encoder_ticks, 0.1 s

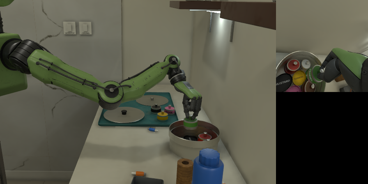R joints 38 55 66 -105 61, 429 -680 151, -15 -6 -99, -15 -99 8, 2, tips 15 34 124, 16 58 125, 6 44 68, -10 41 60. Torso joints 690. Base. Camera -535 -1104 585, 78 55 -31, 58 -81 1
2482,2673,2804,856,2738,2,15,34,124,16,58,125,6,44,68,-10,41,60,690,0,0,2048

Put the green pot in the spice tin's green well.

2498,2702,2723,901,2742,0,15,40,123,17,53,124,6,43,68,-10,41,61,690,0,0,2048
